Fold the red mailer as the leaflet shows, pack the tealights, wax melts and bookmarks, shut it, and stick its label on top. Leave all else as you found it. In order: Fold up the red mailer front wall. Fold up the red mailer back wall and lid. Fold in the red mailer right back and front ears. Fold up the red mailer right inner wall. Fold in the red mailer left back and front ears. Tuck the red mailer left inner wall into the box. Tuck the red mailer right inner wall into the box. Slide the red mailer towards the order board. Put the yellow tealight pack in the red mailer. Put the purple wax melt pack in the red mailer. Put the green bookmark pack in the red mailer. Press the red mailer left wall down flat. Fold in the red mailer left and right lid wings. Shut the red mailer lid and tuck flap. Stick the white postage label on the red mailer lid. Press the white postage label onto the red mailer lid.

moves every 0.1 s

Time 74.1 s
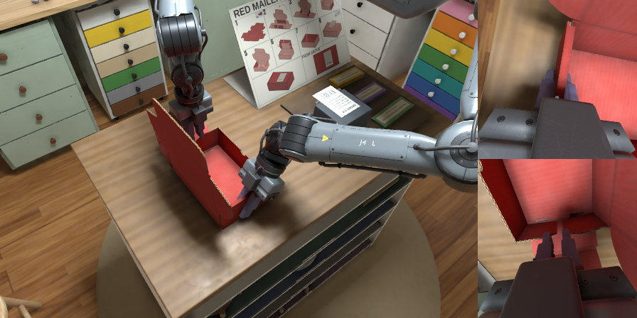C550 R473675413500600499419500442017e465571477 L503691364456584467440500580014e590607338

R497489505498513496500 L501514499498500500500
R497495507497516495500 L503514497494500497500
R496495507496517494500 L504513495489500494500e486506510
R496494506496517494500 L503513495491500496500e487503508
R496495505497517495500 L501512498496500501500
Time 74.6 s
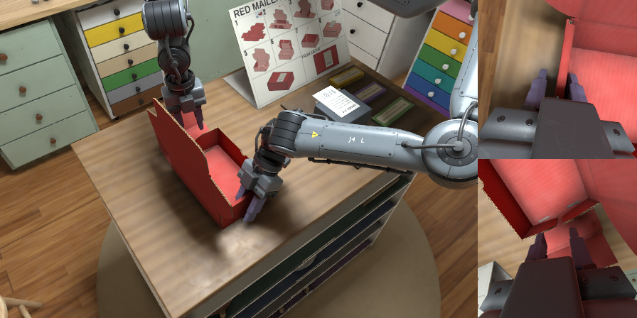C550 R471671416509599491405506469038e462572488 L504692363463584461441511580034e587609341

R497496505497517495500 L499509501502499506500
R497495505496517495500e497501521 L497506503506499509466
R496495506496516495500e497499521 L498505502504500507500
R496494506497516494500
R496494506497517494500 L500505500499500503500
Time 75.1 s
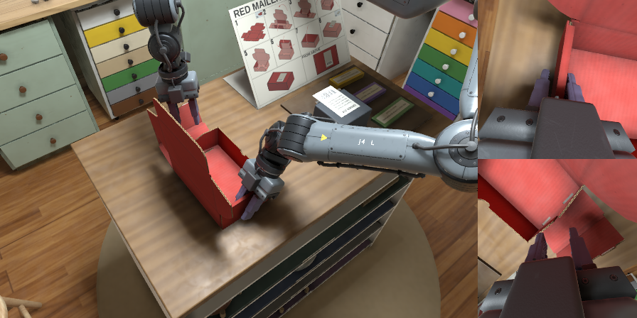C550 R469668418514597482401514500038e461573499 L503692364457584468440500580020e590606338

R496495505496517495500
R496496505496517495500
R495495505497517495500
R496495505497516495500
R496495505496516495500
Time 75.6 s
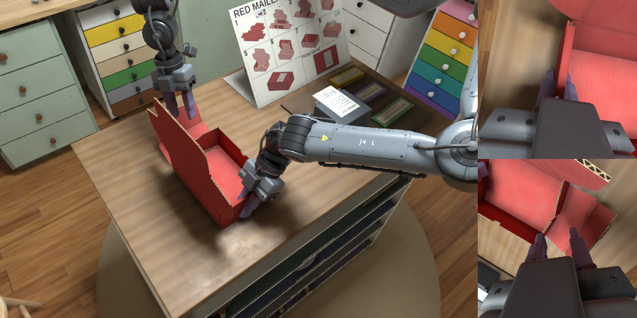C550 R466665421515594470408524530038e461575510 L503692364456584468440500580013e590606337

R496495505496517494500
R495495506497517494500
R491496511497516495500
R486497517497514496500
R479500528498509497500e506496530
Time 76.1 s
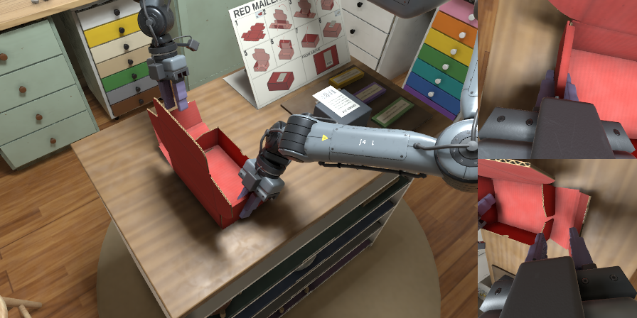C550 R461662427514591460423535553038e463577523 L503692364456584468440500580013e590606337

R474504535498504498500e507493531
R477512532497505496500
R486521522495508493500
R495526511493511492500
R500529502493512491500
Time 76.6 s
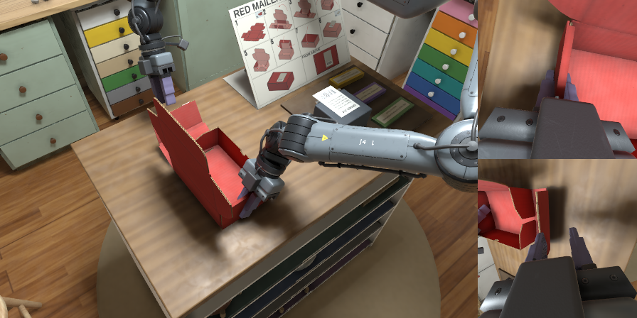C550 R452670439517586452434546559038e467579535 L503692364456584468440500580013e590606337

R504534492494510492500
R506536486495508495500
R505524489
R502508497499501499500
R500500500
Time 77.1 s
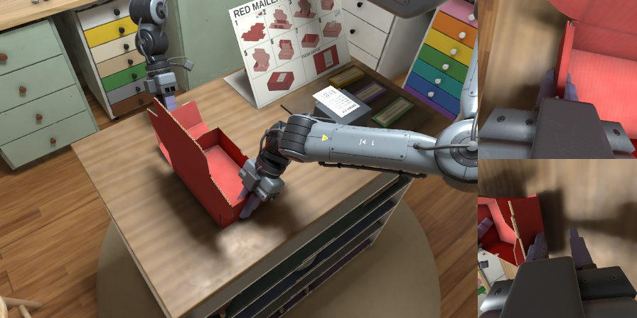C550 R454683434518581444445556562038e468587532 L503692364456584468440500580013e590606337

hold
hold
hold
R507497492
R513494484
R516491480500501500500
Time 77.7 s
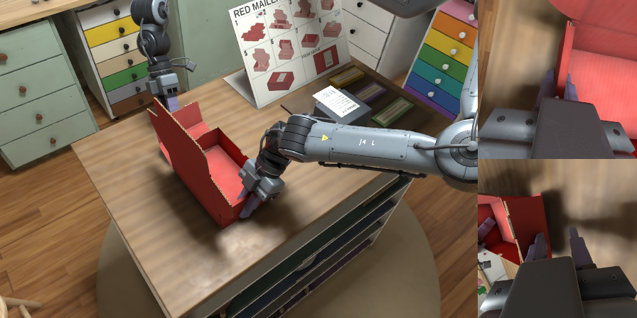C550 R457682431518581444445556562038e468588531 L503692364456584468440500580013e590606337

R516490481e496497491
R515492482e496498489
R513496484
R513498484
R513499484
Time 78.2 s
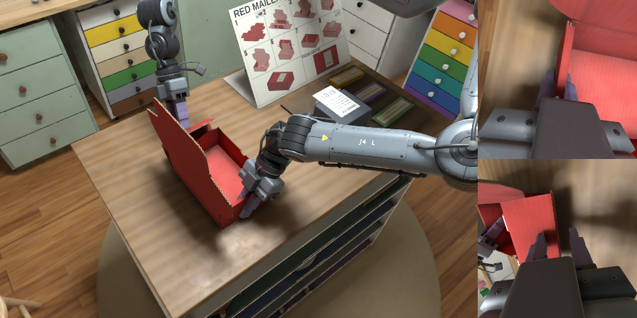C550 R464678421518581443446556563038e466588526 L503692364456584468440500580013e590606337

R513501484
R513504484
R513503485
R513501486501500501500
R513501487502500502500
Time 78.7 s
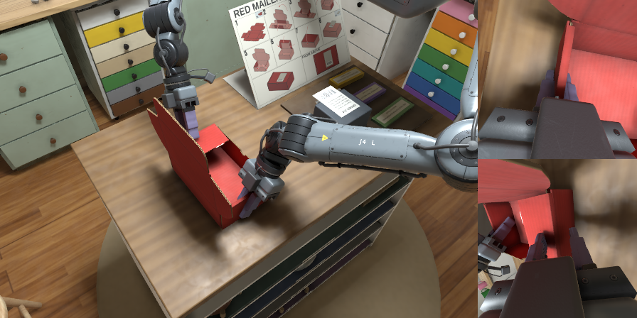C550 R470677412517581443446556563038e466590520 L503692364456584468440500580013e590606337

R511503489502501504500
R506508494504502509500
R502512497506504514500e498501486
R499514498506505516500
R498515498506504516497
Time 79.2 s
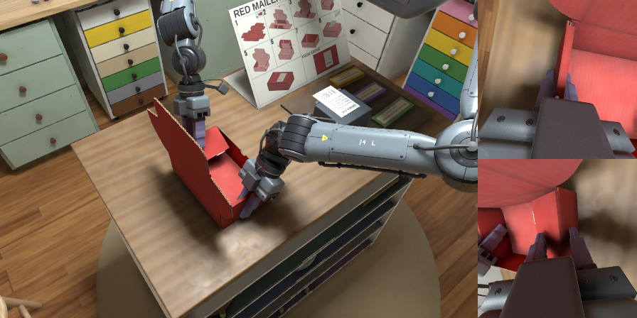C550 R473681408499586449440540569038e465592513 L503692364456584468440500580013e590606337

R498516499506504516500
R497515499505504516500
R496514501506505516500
R495513502506505516500
R494512505507505516475
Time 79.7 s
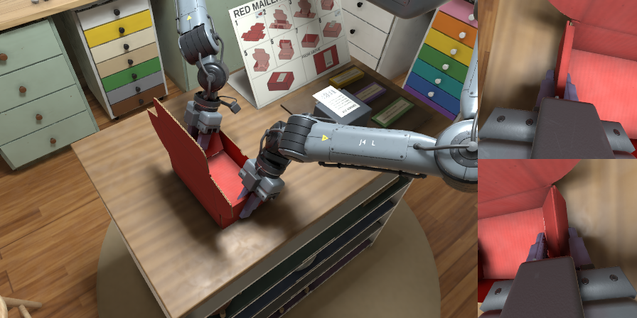C550 R471688408469586460438514577036e467597503 L503692364456584468440500580013e590606337

R493510507507504515500e505507480
R494507505504503509500e503503487
R497506502502501504500
R498510501
R498515501501500500493
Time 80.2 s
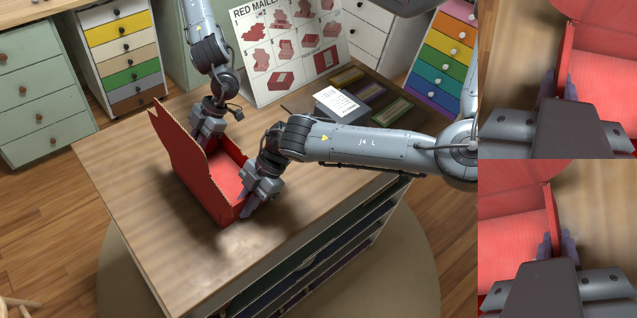C550 R469689409455583466440500580015e468599498 L503692364456584468440500580013e590606337

R499514501
R499513501
hold
R500513501500500500497
R500516501500500500496
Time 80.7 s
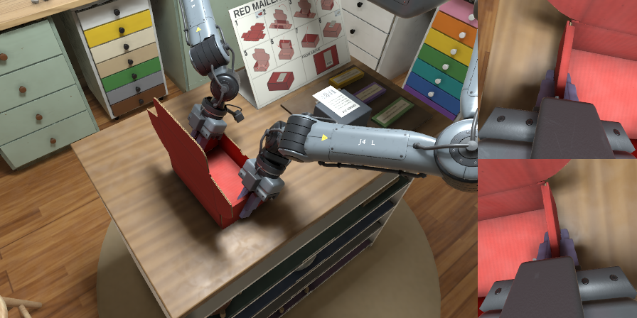C550 R469690409455583466440500580013e469599498 L503692364456584467440500580013e590606337

R500519501501500499508
R500519501
hold
hold
R499514500498500502520
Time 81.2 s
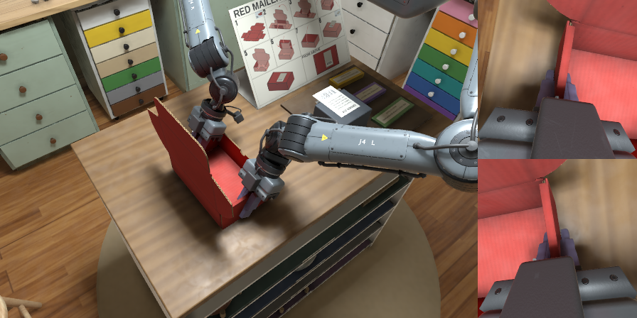C550 R469692410457584468440500580014e469600498 L503692364456584468440500580013e590606337

hold
R499514501499500502500
hold
R498514501499500504500
R496514503504500507500
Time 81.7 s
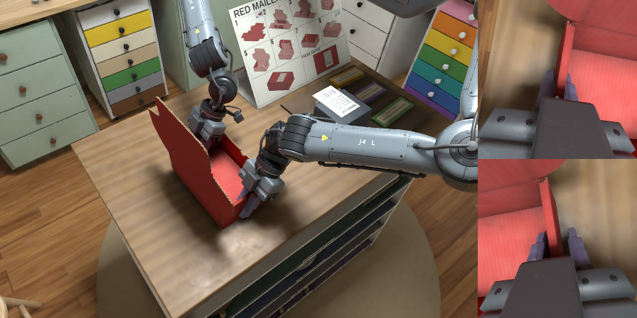C550 R469692410457585468440500580034e469600498 L503692364456584468440500580013e590606337

R495514505508500510500
R496514504505500509500
R497512502500500505500e501500493
R500502498494501500500e494491504
R502488496489501497500
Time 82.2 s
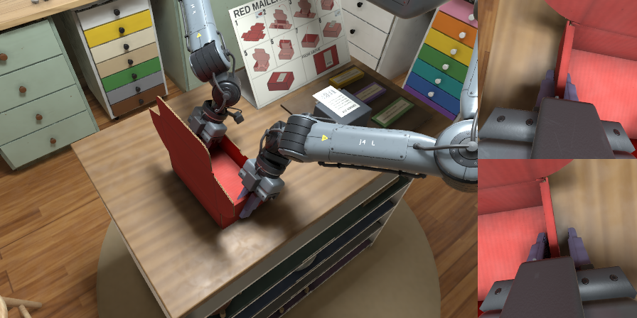C550 R469692411454585474440492580034e470602495 L503692364456584468440500580013e590606337

R501469496491500498500
R500457498e492485510
R500471499
hold
R500500501
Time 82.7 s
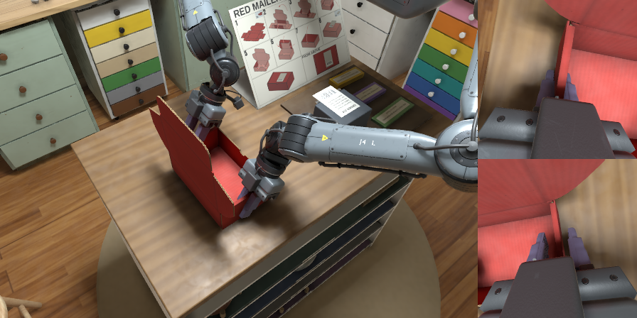C550 R469678409455583467440500580034e467596499 L503692364456584468440500580013e590606337

hold
R501497502
R504482507499500499500 L500505500
R505466513499500498466 L501504500
R500463521498499495500e493482525 L506504503
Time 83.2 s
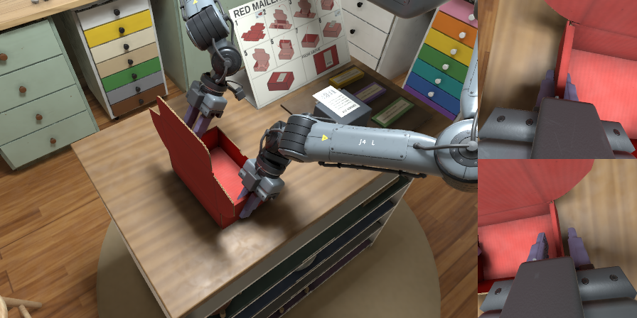C550 R470670412456583466440501580034e466595503 L503691364456584468440500580013e590606337

R494466528498499493500 L514504508
R490469533497498492500 L523504513499501501500
R490469532497498491500 L530504516e513498494
R491465528497498490500 L533504517e513496494
R493460521496498491500 L533504517e512497495
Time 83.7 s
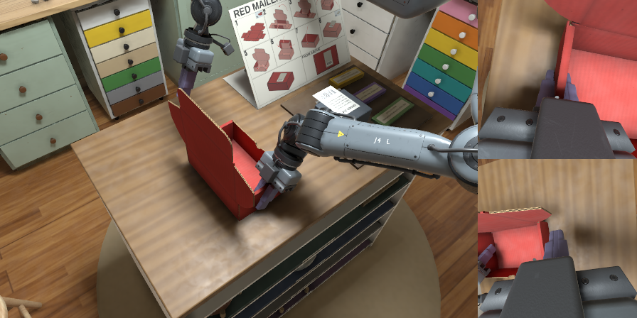C550 R466651428471587460439515578000e465582527 L515691371456584468441500580013e596606336

R496457517496498491500 L533504517
R498459513497498492500 L534504518499501501500
R499474507499499495500 L533504518
L532504516
R501500500 L527504513
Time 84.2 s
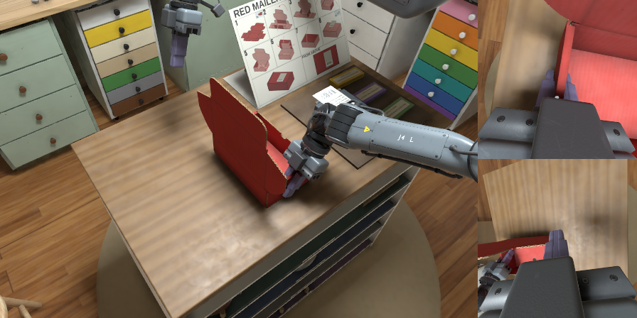C550 R464635433481587455439525575000e466573537 L532691380456584468441500581013e604606333

L520504511498501501519
L510504507
hold
hold
L501504502
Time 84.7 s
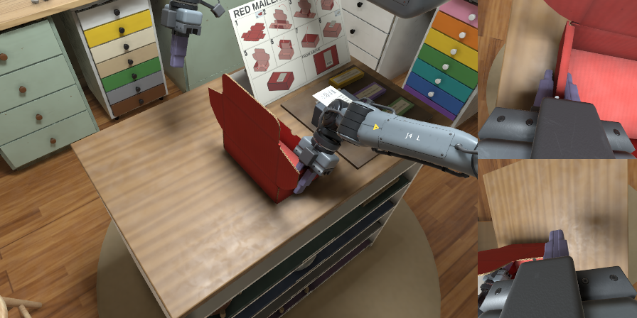C550 R464635433481588456439525575000e466573537 L537692382456584468441500581024e604604333

L501504502499500502500
hold
hold
hold
hold
L500502503
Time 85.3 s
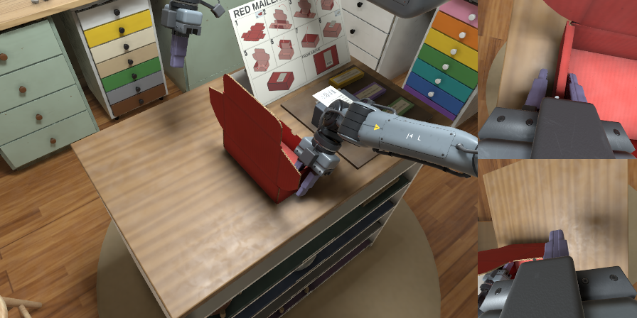C550 R464635433481588456439525575000e466573537 L537692382456584468441500581032e604604332

L500492504
L499479504
L496470503
L497471500
L499481499
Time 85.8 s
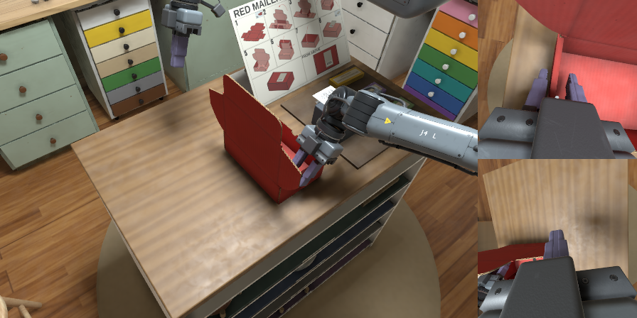C550 R464635433481588456439525575000e466573537 L537683383455583468441500581032e616611335

hold
hold
hold
hold
hold
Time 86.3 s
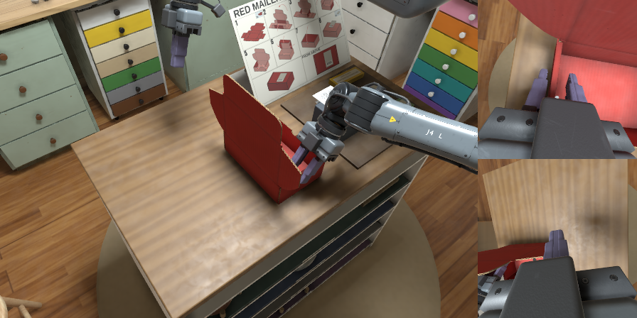C550 R464635433481588456439525575000e466573537 L537679383455583467441500581032e618612336

hold
R500501499
hold
hold
hold
R500498500 L500498500e497498500
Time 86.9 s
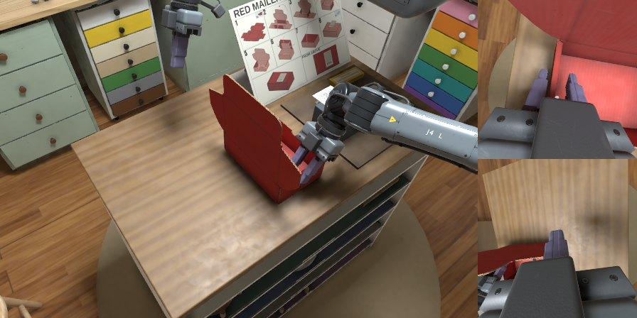C550 R464635433481588456439525575000e466573536 L537679383455583467441500581032e618612336

R500492500e500490501 L500492499e497492500
R499484500e500482501 L499484499e499485500
R499478500e500478501 L500478500e505484503
R500475500e500477500 L501475501e509487506
R500477500e500479500 L500477501e506485504
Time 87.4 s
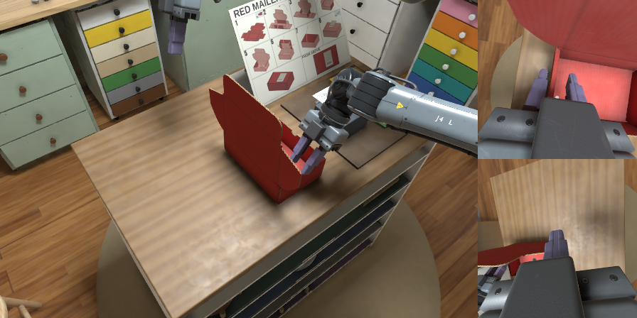C550 R464624433481587455439525575000e466564536 L537669383455583468441500581032e620605338

R500480500e500480500 L499480500e500480500
R500485500e501482501 L500485499e491473495
Re501489501 L500492500e489478493
R500499500 Le494491497
hold
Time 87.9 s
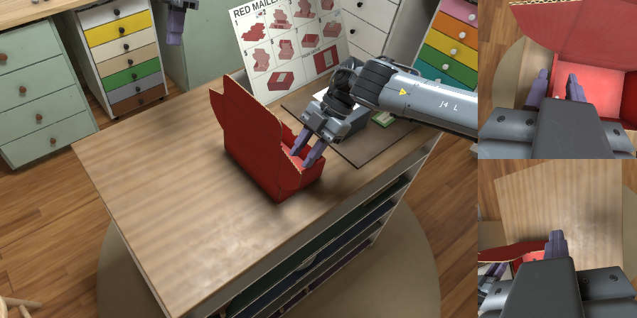C550 R464620433481588456439525575000e466557536 L537664383455583467441500581032e617595336

hold
hold
B499500500
B493500500
B480499500
B466498500
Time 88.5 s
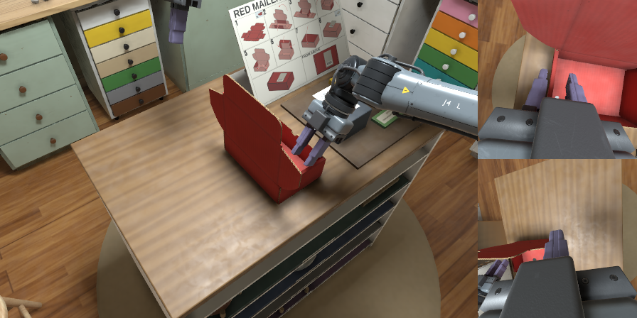C550 R467619435481587456439525575000e469557539 L539663384454583467441500581032e620596339

B454498500
B445498500
B441497500
B442497500
B447497501
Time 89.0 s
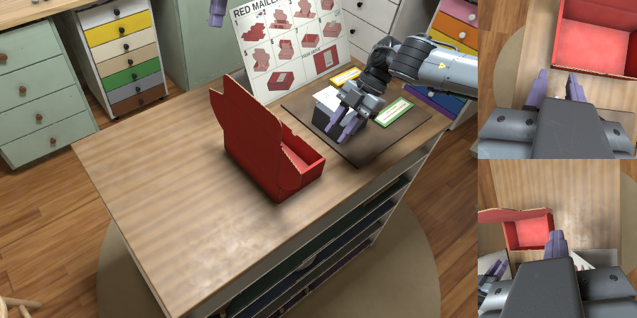C550 R490620454481588456439525575000e492557557 L563664403455583468441500581032e643596357

B456498501
B468498500
B482499500
hold
hold
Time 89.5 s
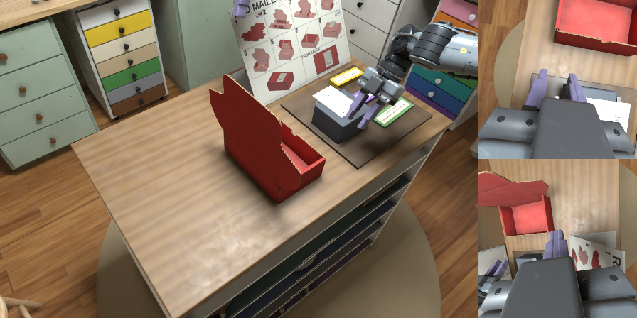C550 R502620463481588456439525575000e504557566 L575664413455583467441500581032e655596366

hold
hold
hold
hold
L503496513501500499536
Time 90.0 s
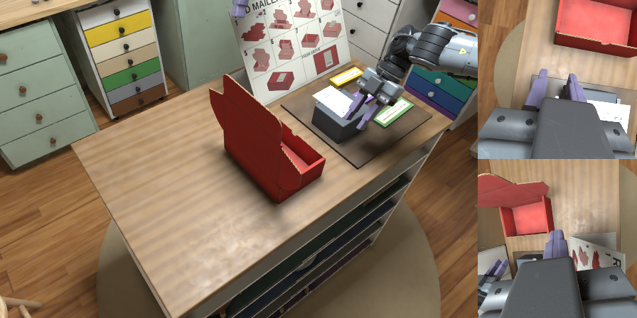C550 R502619463481588456439525575000e503557566 L574663412455583467441500581032e655596366

L506493526502501498500
L509493532502501497500e525536536
L508491535502500496500e518533538
L511492543503500495500e508531539
L511495548503501495500e497526535
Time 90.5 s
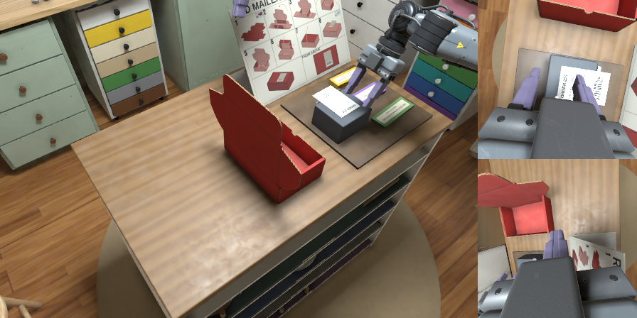C550 R502619463481588456439525575000e503557566 L580659433461588472442500582062e665614385

L511497548503501496500e491523533
L512499549503501496500e489520532
L512501550503501495500e489518533
L512501549503501495500
L512501549504501495500
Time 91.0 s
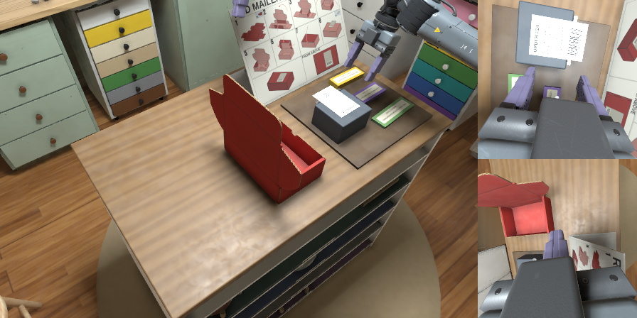C550 R502619463481588456439525575000e503557566 L586659460468592478444500583068e660625403

L512504549504501495500
L512507548503501495500
L512514546503501495500
L511521543504501495500
L510527540503501496500
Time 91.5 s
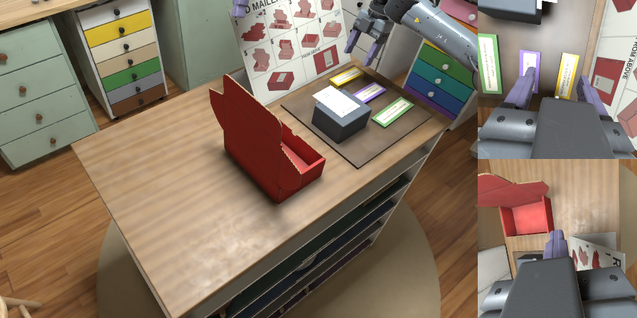C550 R502619463481588456439525575000e503557566 L592667485477596485445500584068e653630419

L509530537503501496500
L505521524
L503508509
hold
hold
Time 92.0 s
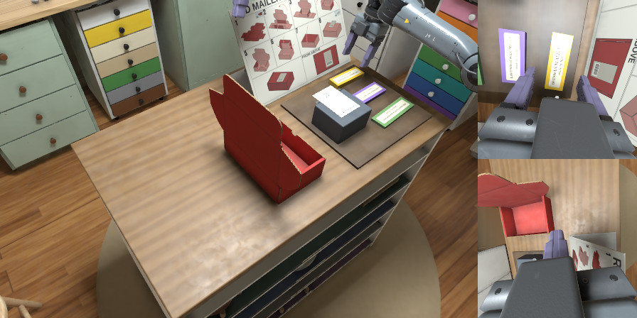C550 R502619463481588456439525575000e503557566 L595674493479597486446500584068e648630424

hold
hold
L499500500
L498500499
hold
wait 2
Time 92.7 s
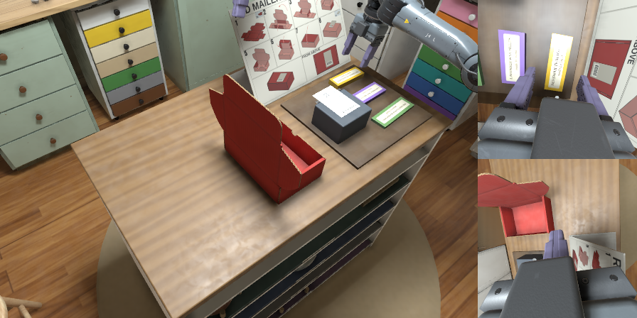C550 R502619463481588456439525575000e503557566 L594674493479597487446500584068e649630424

L497514499
L494528498
L493533497500499500500
L494531497
L495526497
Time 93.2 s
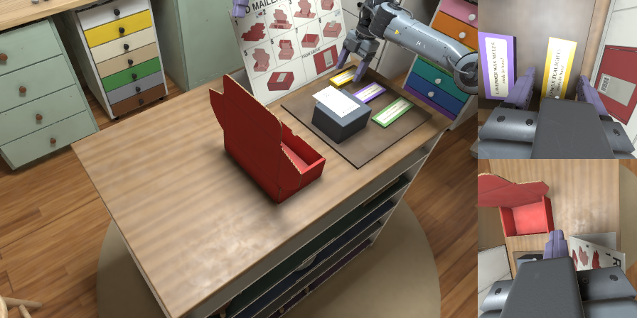C550 R502619463481588456439525575000e503557566 L591688492479597486445500584068e642629420

L496518498
L498509499
hold
hold
L501500500500500500496
hold
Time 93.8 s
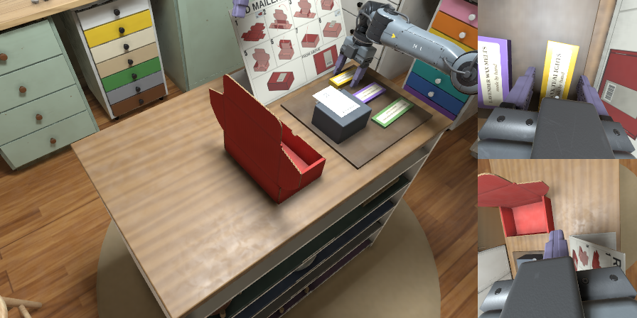C550 R502619463481588456439525575000e503557566 L590692491479597487445500584068e640629419

hold
hold
L500500500500500500496
hold
L500500500500500500496
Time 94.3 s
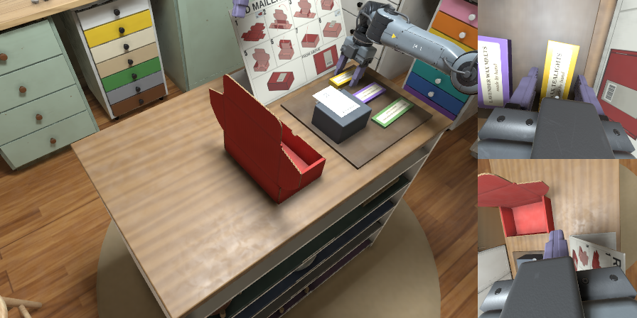C550 R502619463481588456439525575000e503557566 L590692491479597486445500584060e640629419

hold
L500500500500500500496
hold
L500500500500500500496
hold
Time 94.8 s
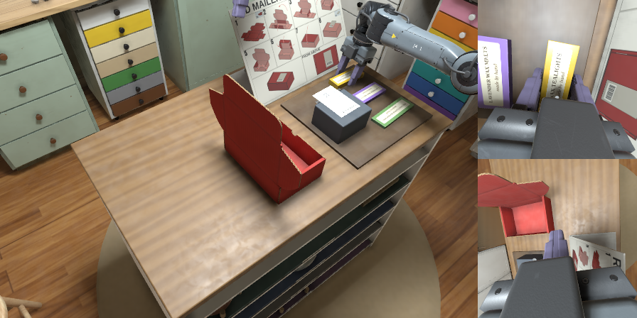C550 R502619463481588456439525575000e503557566 L590692491479597486445500583048e640629419

L500500500500500500496
hold
L500500500500500500496
hold
L500500500500500500496
hold
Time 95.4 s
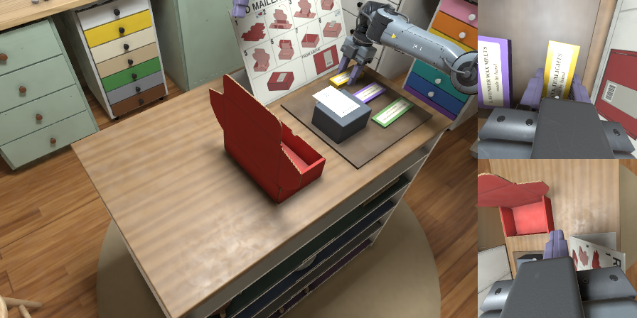C550 R502619463481588456439525575000e503557566 L590692491479597486445500583041e640629419

L500498501500500500496
L500486501
L500473500
L500463499
L499456499e522505516
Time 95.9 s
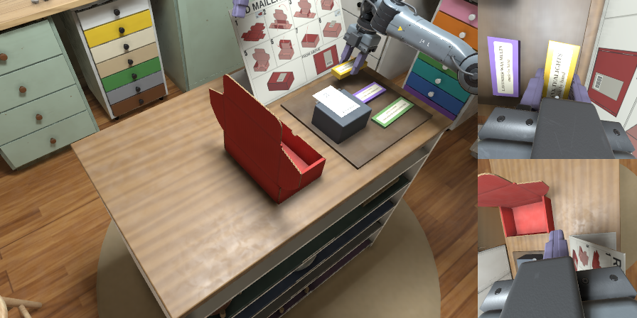C550 R502619463481588456439525575000e503557566 L590679491480597487445500584041e645630421

L495454496
L489456489
L478468477
L469482468
L464493464500499500500
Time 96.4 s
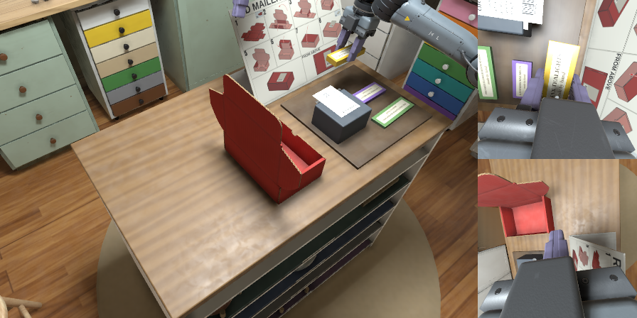C550 R502619463481588456439525575000e503557566 L580662480480597487445500583041e653631428

L463498463
L463500462
L462499462499499501500
L463499463
L463500463
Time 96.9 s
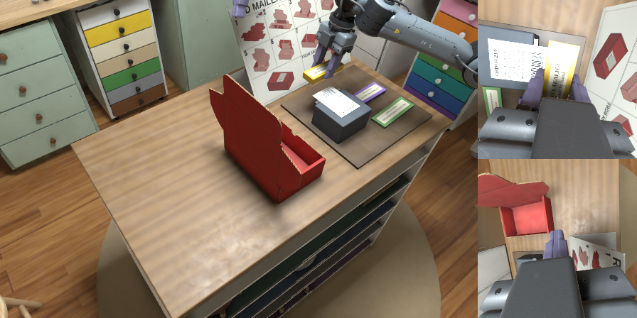C550 R502619463481588456439525575000e503557566 L559662460480597486444500583041e649631430

L463500463500499500500
L463500462
L463499463500499501500
L463500463
L463502462
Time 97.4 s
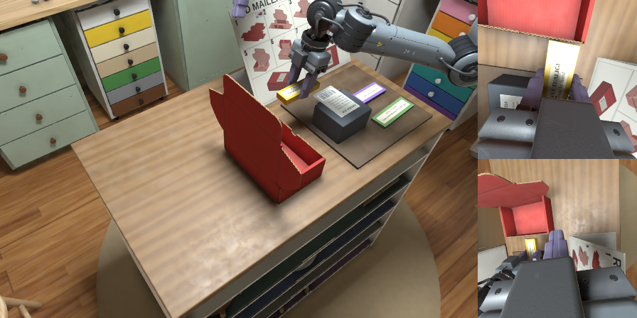C550 R502619463481588456439525575000e503557566 L539662439480597486442500582041e637630430

L463504462500499500500
L464508464
L464513465499499501500
L465517465
L468518467
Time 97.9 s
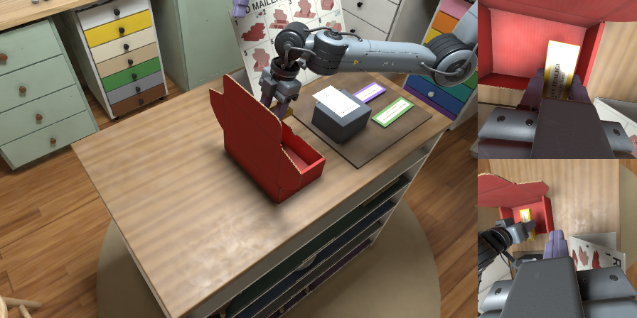C550 R502619463481588456439525575000e503557566 L520669419481597486441500581041e621624423

L481511480e482489487
L494504493
hold
hold
hold
hold
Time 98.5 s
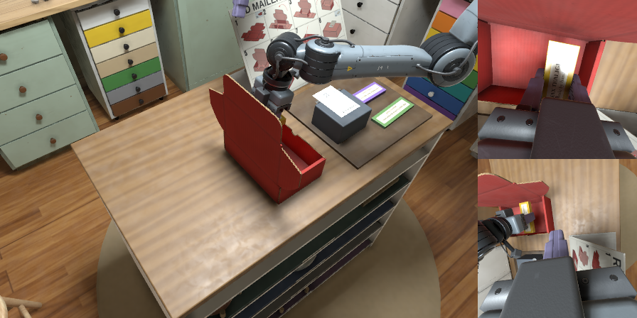C550 R502619463481588456439525575000e503557566 L517671416480597486441500581041e616621420

L498518500500499500500
L496536499
L498543498
L499540498
L500532499
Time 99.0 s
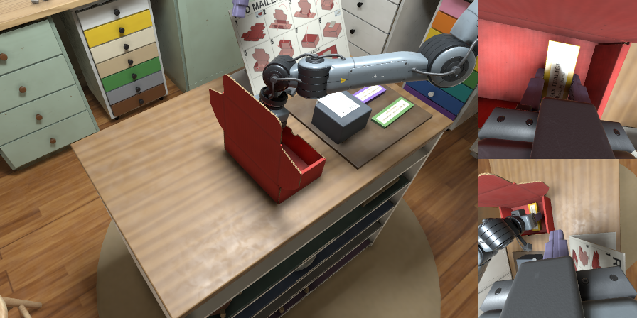C550 R502619463481588456439525575000e503557566 L516688415481597485440500580041e614619416

L500521500500500500514
L500510500
hold
hold
hold
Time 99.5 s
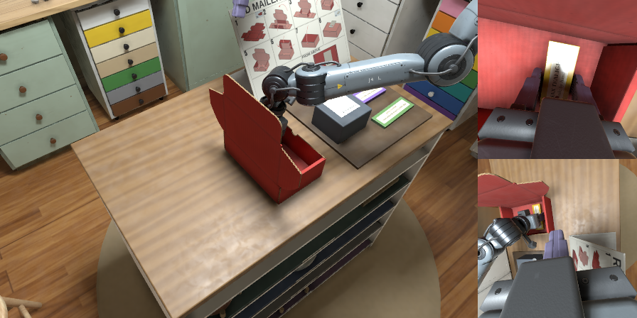C550 R502619463481588456439525575000e503557566 L516693415481597485440500580051e613618416

hold
L500499500
L500490500
L501479500
L501470501
